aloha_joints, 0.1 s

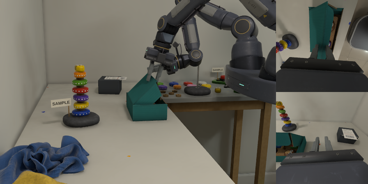R joints 35 56 15 133 -16 -80 138, 498 -247 148, 97 -2 -25, 1 -99 13, 18. L joints -14 56 20 90 119 -48 -20, 529 -14 148, 27 1 -96, -96 -1 -27, 24. Torso joints 548. Base. Camera 773 1319 407, -13 -97 -22, -99 14 1
[-0.249, 0.971, 0.341, 1.564, 2.081, -0.845, -0.353, 0.22, 0.609, 0.973, 0.255, 2.318, -0.288, -1.403, 2.404, 0.17, 0.548, 0.000, 0.000, 0.000]

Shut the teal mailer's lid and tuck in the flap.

[-0.331, 0.954, 0.231, 1.683, 1.903, -0.708, -0.120, 0.20, 0.555, 0.958, 0.198, 2.289, -0.227, -1.411, 2.298, 0.17, 0.549, 0.000, 0.000, 0.000]
